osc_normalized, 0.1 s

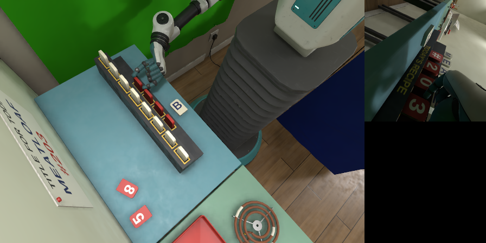R 436 -252 65, 96 0 -29, 0 100 0, 30, tips 14 15 125, 14 75 125, 6 44 64, -10 42 56, -22 41 51. Base. Camera 653 120 738, -32 -22 -92, -76 64 11

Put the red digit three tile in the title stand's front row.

[-0.007, -0.003, 0.004, 0.000, 0.000, 0.000, 0.39, 0.000, 0.000, 0.000, 0.000, 0.000, 0.000, 0.000, 0.004, 0.006, 0.000, 0.000, 0.000, 0.000, 0.004, 0.015, 0.000, 0.000, 0.000]
